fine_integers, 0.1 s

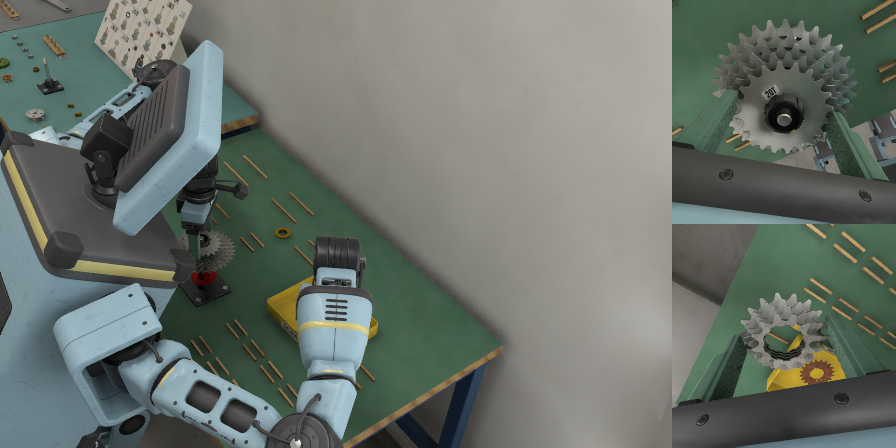R 390 -321 202, -1 0 -100, -78 62 1, 74. L 323 89 148, -1 1 -100, -62 -79 0, 82. Base. Camera -87 -1011 1192, 43 63 -65, 86 -51 7
39012,-32081,20217,13565,-28236,-144,7439,32268,8934,14802,-29634,10262,271,8238,0,0,0

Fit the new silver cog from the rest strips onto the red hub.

39050,-32087,20276,13563,-28236,-145,6300,32266,8912,14303,-29616,10276,192,7030,11,-6,-1
